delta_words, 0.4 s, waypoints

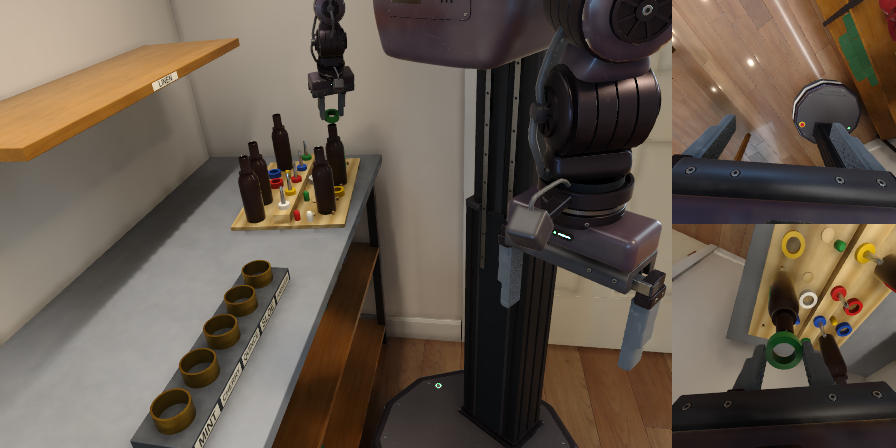R -59 413 1343, -10 93 34, -96 0 -28, 41. L 180 341 376, 0 100 0, -61 0 79, 110. Base. Camera 637, -6 49 87, 99 11 0

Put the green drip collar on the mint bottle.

R left 2 down 6 near 3 tipaway 0 close 39 L up 1 away 2 tipaway 0 B500500500
